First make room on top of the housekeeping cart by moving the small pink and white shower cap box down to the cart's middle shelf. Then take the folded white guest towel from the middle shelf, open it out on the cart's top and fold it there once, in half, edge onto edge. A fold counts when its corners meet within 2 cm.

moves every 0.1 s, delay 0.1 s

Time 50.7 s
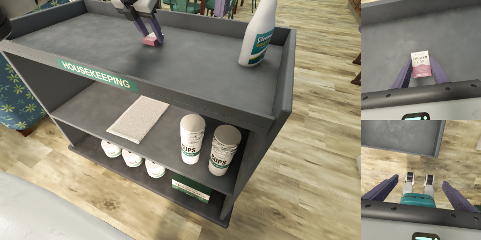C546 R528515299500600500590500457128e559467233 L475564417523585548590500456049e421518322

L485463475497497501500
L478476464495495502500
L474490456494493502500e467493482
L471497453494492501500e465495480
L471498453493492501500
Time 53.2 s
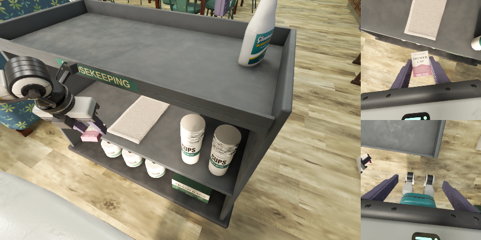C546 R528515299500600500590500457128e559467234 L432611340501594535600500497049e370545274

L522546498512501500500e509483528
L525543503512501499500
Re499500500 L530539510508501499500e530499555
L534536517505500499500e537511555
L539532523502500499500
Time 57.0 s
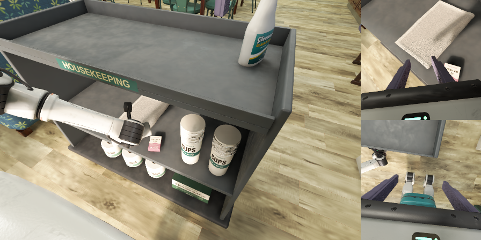C546 R528515299500600500590500457128e559467233 L447644366471576558591502542061e405550316

L473498503504484502500
L475498503504486502500
L479498502504488501500
L488499501502493501500
L496500500
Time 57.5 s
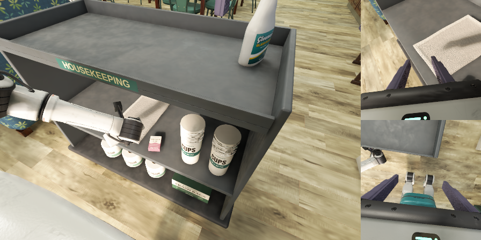C546 R528515299500600500590500457128e559467233 L434643367455571554577500564061e405551315

L500500500500500500500
hold
L500502502
L498511509
L496520517
L494523520
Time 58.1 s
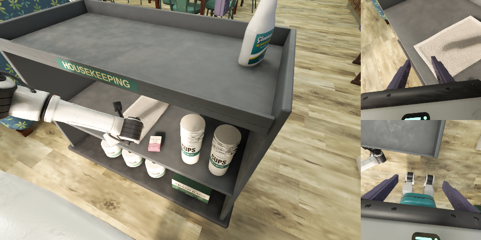C546 R528515299500600500590500457128e559467234 L433645369454571554576500565061e406552316

L496523518e513509504
L498520511e511508503
L499516504500500500482e509508502
L502509503
L504506503499500500468
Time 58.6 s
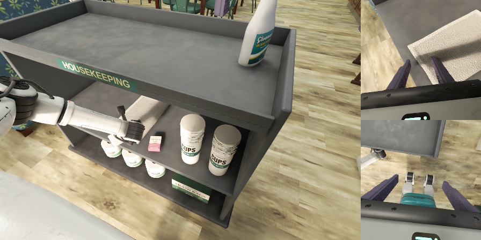C546 R528515299500600500590500457128e559467234 L431656377454570554576500565060e412557318

L506506504
L504506502498500500466
L503506501
L504506501498500500493
L506506503498500500493
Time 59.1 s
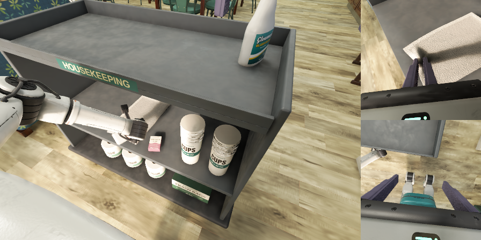C546 R528515299500600500590500457128e559467234 L434656380454570555576499565014e415558319

L505506503
L504506502
hold
L502506499499501499500
hold
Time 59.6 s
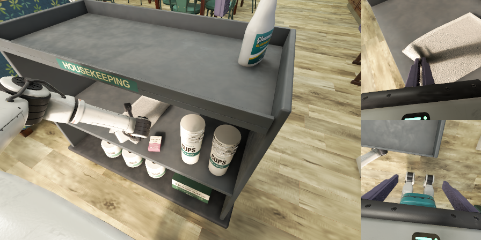C546 R528515299500600500590500457128e559467234 L435656381453570554575500566007e417559319

hold
L498495491
L494484484
L489474479
L487471474
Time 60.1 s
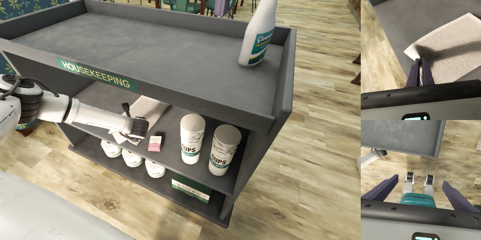C546 R528515299500600500590500457128e559467233 L435653377454571554576500565007e413556318

L483471467500501500500
L480470462e466481482
L480466462500501501500e466480479
L481462466e466482475
L484457472498501501500e471483474
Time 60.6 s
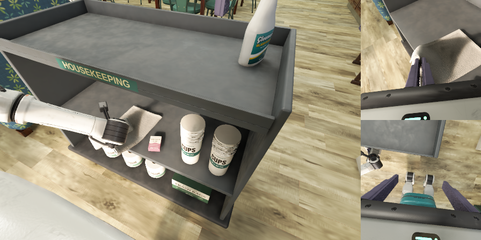C546 R528515299500600500590500457128e559467234 L426636359456571555577499563007e394546309

L488451479497501502500
L492448487496500503500
L495446494495500503500
L498445498495500503500
L499445500496500503500
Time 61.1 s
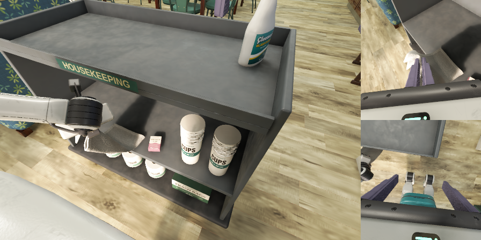C546 R528515299500600500590500457128e559467233 L420609349455573552579505562007e381538296

L499445501496500503500
L499448501496500502500
L499460501497500502500
L499474501498500502500
Re499500500 L500480501498500501500e503492504
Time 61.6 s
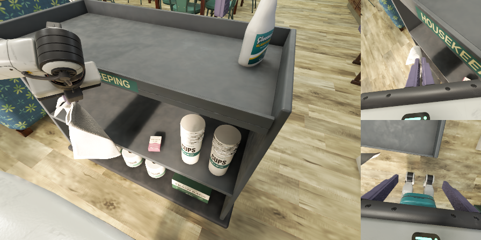C546 R528515299500600500590500457128e559467234 L420581349453575546579512560007e380534295

Re499500499 L500480501499500501500e503487503
L500480501499500502500e503483502
L500479501498500502500e502479501
L500474501498500501500e503475499
L500471500498500501500e504474498
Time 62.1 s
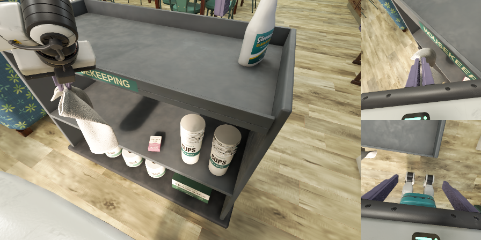C546 R528515299500600500590500457128e559467233 L420570349451575544579517559007e382526296

L500471500498500501500e504474497
L499464501498500501500e507470496
L500453502497500502500e509461493
L502447505496500503500e515455493
L504446510495500503500e521457496
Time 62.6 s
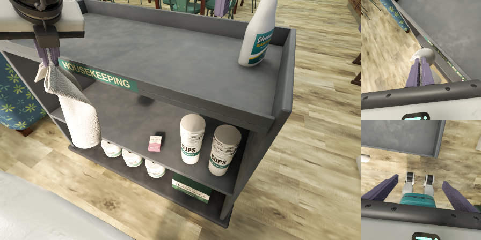C546 R528515299500600500590500457128e559467233 L419550350449576540578521558006e385510294

L508449517e523464500
L512453525501501500500e524474505
L516462534503502500500e526484513
L519472542503502500500e531487516
L522484548505502499500e532488516
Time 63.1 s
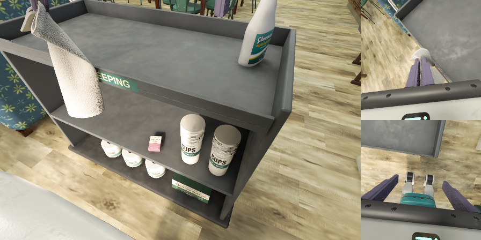C546 R528515299501600500590500457128e559467233 L424526359448577538578525557006e399492296

L524494551507503499500
L524504551507504499500
L524513551508504498500
L524519550509504498500
L523523548509504498500
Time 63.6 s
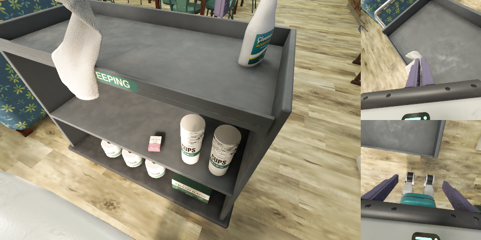C546 R528515299501600500590500457128e559467233 L437522388452574548582517555006e416490306

L522526546508504498500e518519519
L520529543507504499500
L518533540506503499500
L518535537506503499500
L517536536506503499500
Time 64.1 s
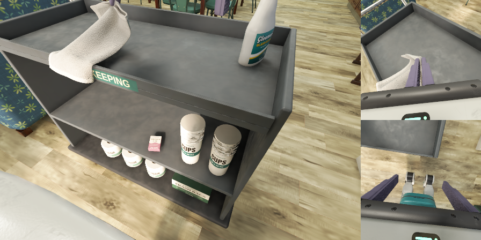C546 R528515299500600500590500457128e559467233 L449536412457569559585509552006e428498316

L516538534506503498500
L515535531506503498500
L512529526505502499500
L510524522
L509521519503501499500
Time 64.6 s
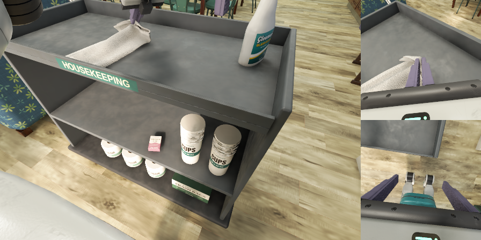C546 R528515299500600500590500457128e559467233 L457553428461564566587503549006e440511323

L509519518503502499500
L508517516
L506512511501501500500
L502505505
hold
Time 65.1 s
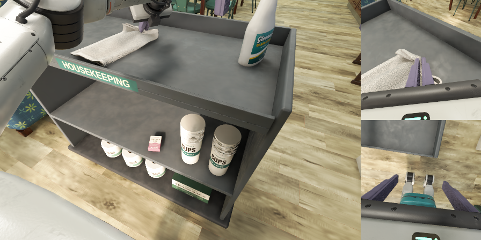C546 R528515299500600500590500457128e559467233 L462564438462562569588500547006e451520326

hold
L499501500500500500511
L497501498
L494501496500500500528
L493501495
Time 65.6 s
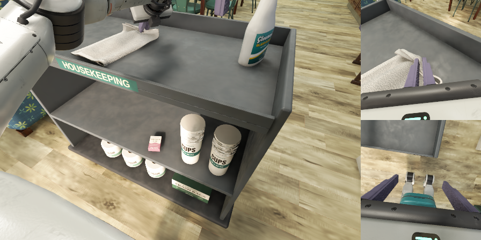C546 R528515299500600500590500457128e559467233 L462564438463561570588500547017e450520326

L494498495
L496488497
L497477498
L494471495499503499500
L488472491499507499507
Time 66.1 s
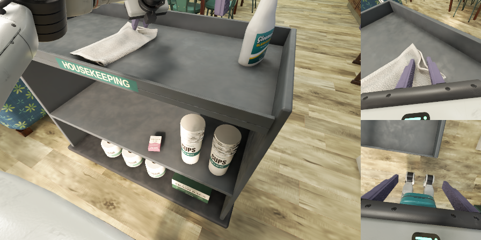C546 R528515299500600500590500457128e559467233 L459559436463561570588500547034e445516325

L478479485498512500500
L473487480497516500512
L470490477496518499500e433492477
L469491475496518499506
L469491474496518499500
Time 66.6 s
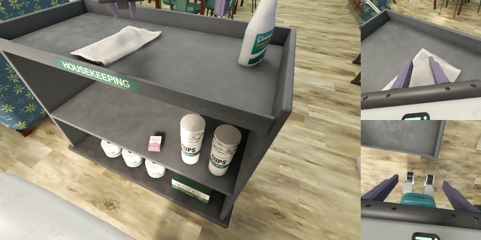C546 R528515299500600500590500457128e559467233 L447549427481565574597501525046e416508317

L469491475496518500508
L469490475496518500500
L470491475496517499500
L475492480497514499500
L482495486498511500500
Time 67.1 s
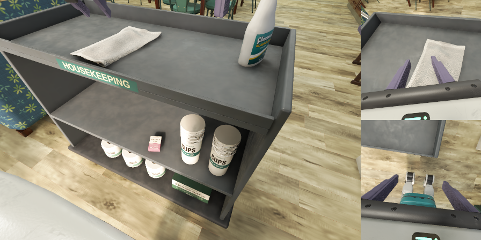C546 R528515299500600500590500457128e559467233 L430543413506569572600500491060e389516302

L491498492
hold
hold
hold
L500512508500502500491
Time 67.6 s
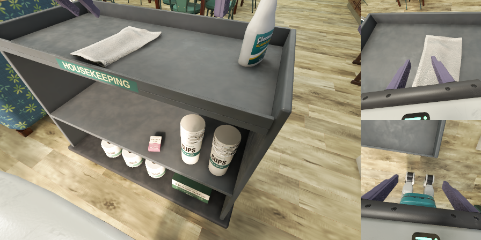C546 R528515299500600500590500457128e559467233 L425542409514570570598500481060e385520298

L502526517500503500479
L503535522500504500500
L503537523500504500485
L502533520500504500500e510500510
L502528515500503500500
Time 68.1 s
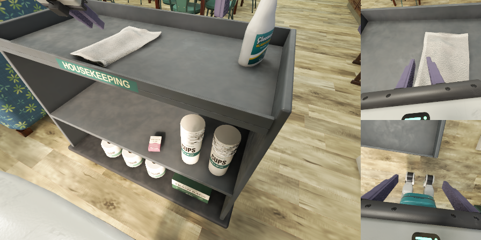C546 R528515299500600500590500457128e559467233 L426556417517571568597500476033e388521302

L501520509
L501517503500500500489
L502509500
L504503498500500500489
L505502498
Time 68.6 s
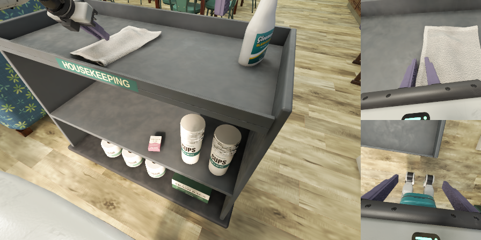C546 R528515299500600500590500457128e559467233 L427566422519571568596500473022e390522305

L505502498500500500494
L506501498500500500494
L505502499
hold
hold
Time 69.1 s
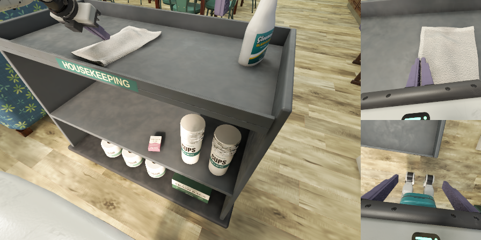C546 R528515299500600500590500457128e559467233 L430566421519570568596500473005e390521305

hold
L504491498
L509480495
L517474493
L523476490
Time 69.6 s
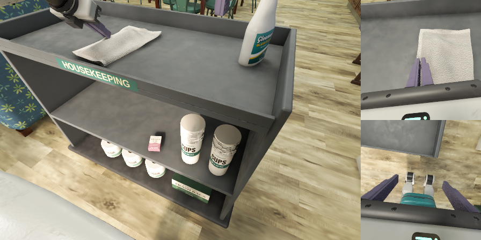C546 R528515299500600500590500457128e559467233 L432562420519571568596500473004e391520304

L530481486
L535487483
L540493481e506489502
L543499480e508488503
L544501479e510488504
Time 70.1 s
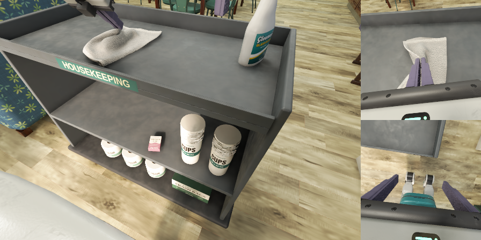C546 R528515299500600500590500457128e559467233 L449553412519571568596500473004e393515305

L543503479
L543504479
L543506479
L543506479
L543507480
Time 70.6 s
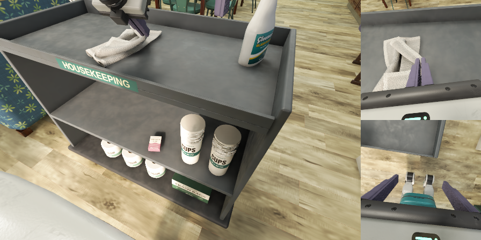C546 R528515299500600500590500457128e559467233 L473555400519571568596500473004e401510309

L540506481e524488509
L538505482e524488508
L537504482500501500500e524489507
L536506483
L532508484
